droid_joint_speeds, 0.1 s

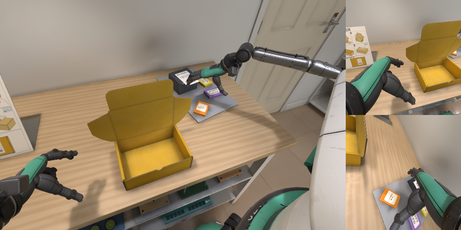R joints 85 81 -82 103 91 -52 -5, 510 -346 130, -1 0 -100, 90 45 -1, 96, tips 15 -36 106, 21 129 107, 4 130 108, -13 131 105, -31 125 84. L joints 46 86 -42 119 109 -41 18, 455 220 187, -7 -57 -82, -97 24 -8, 96, tips 15 12 123, 24 -106 124, 6 -107 125, -10 -40 66, -21 -39 60. Torso joints 283. Base. Camera 152 179 614, 51 -48 -72, -66 -75 3

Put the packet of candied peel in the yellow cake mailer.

[0.01, 0.02, 0.01, 0.10, -0.05, -0.02, 0.10, 0.00, 0.000, 0.060, 0.050, 0.000, -0.060, 0.040, 0.000, -0.050, 0.050, 0.000, -0.050, 0.050, 0.020, -0.050, 0.050, -0.01, 0.02, 0.00, 0.00, 0.03, 0.01, -0.02, 0.00, 0.000, 0.000, 0.000, 0.000, 0.000, 0.000, 0.000, 0.000, 0.000, 0.000, 0.000, 0.000, 0.000, 0.000, 0.000, 0.000, 0.000, 0.000, 0.00]
